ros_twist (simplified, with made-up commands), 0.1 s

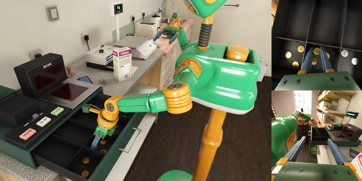R 273 -112 309, 6 98 -21, 100 -5 1, 80. L 330 457 40, 40 13 -91, 30 -95 0, 23. Camera -33 816 590, 38 -76 -53, -89 -45 0

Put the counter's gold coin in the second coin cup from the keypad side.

right_twist: {linear: {x: 0.000, y: 0.000, z: 0.000}, angular: {x: 0.00, y: 0.00, z: 0.00}}
right_gripper: {position: 0.080}
left_twist: {linear: {x: 0.000, y: 0.000, z: 0.000}, angular: {x: 0.00, y: 0.00, z: 0.00}}
left_gripper: {position: 0.033}
